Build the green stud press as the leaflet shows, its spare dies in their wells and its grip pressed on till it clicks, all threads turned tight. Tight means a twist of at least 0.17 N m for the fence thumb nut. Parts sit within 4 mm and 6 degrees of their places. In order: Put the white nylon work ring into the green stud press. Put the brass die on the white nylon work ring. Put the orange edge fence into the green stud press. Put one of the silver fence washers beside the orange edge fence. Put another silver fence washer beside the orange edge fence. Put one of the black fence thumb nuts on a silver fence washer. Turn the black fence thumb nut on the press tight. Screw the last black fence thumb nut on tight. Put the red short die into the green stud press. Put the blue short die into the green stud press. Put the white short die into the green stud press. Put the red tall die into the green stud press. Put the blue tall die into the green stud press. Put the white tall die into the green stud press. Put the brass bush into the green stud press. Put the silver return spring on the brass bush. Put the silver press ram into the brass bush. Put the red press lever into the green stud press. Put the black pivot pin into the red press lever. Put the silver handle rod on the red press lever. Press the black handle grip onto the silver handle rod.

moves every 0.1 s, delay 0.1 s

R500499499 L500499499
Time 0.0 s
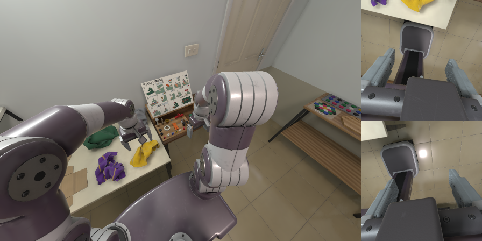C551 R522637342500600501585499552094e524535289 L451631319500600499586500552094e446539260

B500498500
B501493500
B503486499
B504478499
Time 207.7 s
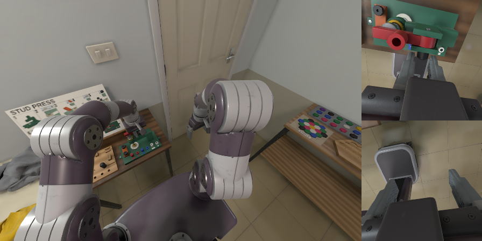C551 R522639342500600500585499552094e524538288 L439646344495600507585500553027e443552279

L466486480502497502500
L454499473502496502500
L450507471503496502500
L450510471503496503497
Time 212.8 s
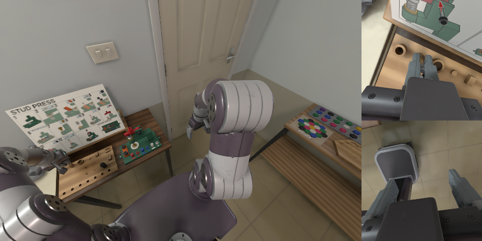C551 R522639342500600501585499552094e525538288 L335674312476594523569500573010e391573269

L501480499
L502479500
L508475502500501500500
L517470506500503500500
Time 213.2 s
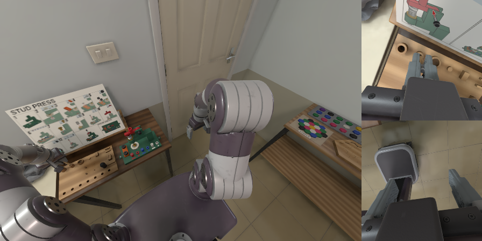C551 R522639342500600501585499552094e525538288 L337666312476594523569500572010e394567267

L531471512500506500500
L544475518500509500500
L551477520500511500500
L553478520500511499500
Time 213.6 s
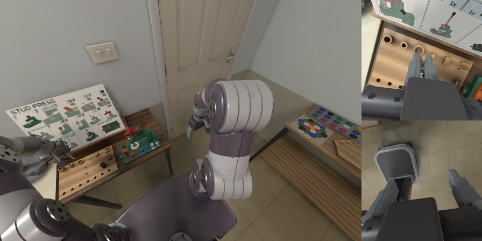C551 R522639342501600501585499552094e524538288 L352655319478594526577501564010e405557267

L552478520500511499500
L552478520500511499500
L552478520500512499500
L553477520500511499500
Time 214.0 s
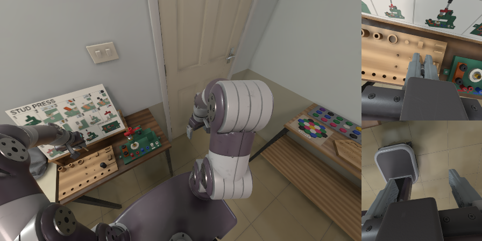C551 R522639342501600501585499552094e524538288 L373646327482594529586501551010e417550266

L552477520500511499500
L552477520500511499500
L552477520501511499500
L552478520501511499500
